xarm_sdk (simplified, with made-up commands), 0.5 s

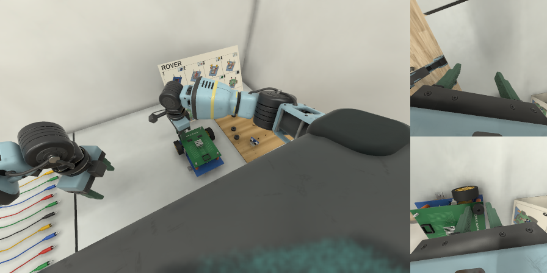R 546 -126 841, 0 0 -100, 99 11 0, 33. L 432 163 911, 1 0 -100, 88 -47 1, 78. Base. Camera 143 -34 1371, 52 -27 -81, -46 -89 0
right.set_servo_cartesian([545.8, -125.7, 841.0, 179.8, 0.1, 96.4])
right.set_gripper_position(253)
left.set_servo_cartesian([432.2, 162.9, 911.1, 179.6, -0.2, 61.7])
left.set_gripper_position(601)
base.move(0.0, 0.0, 0.0)

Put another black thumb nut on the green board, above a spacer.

right.set_servo_cartesian([542.7, -154.1, 864.1, 179.8, 0.1, 103.8])
left.set_servo_cartesian([432.1, 162.9, 911.2, 179.6, -0.2, 61.7])
base.move(0.0, 0.1, 0.0)
